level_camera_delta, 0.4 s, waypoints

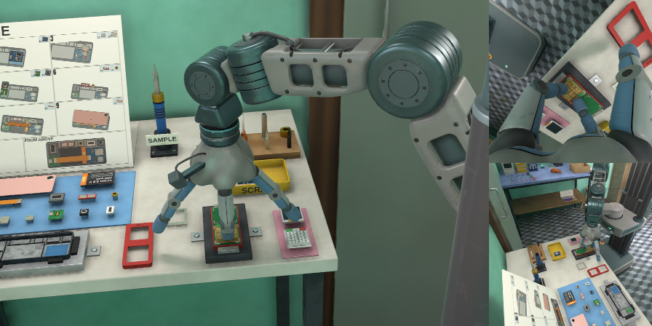R -57 659 893, 0 100 1, -8 -1 100, 20, tips 0 -20 158, 110 0 149, 0 19 158, -111 0 149. Base. Camera 705, -2 52 85, 100 4 0

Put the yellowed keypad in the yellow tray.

R511473531500502500485t500511495i490500506m500484492r503500502 B500500500
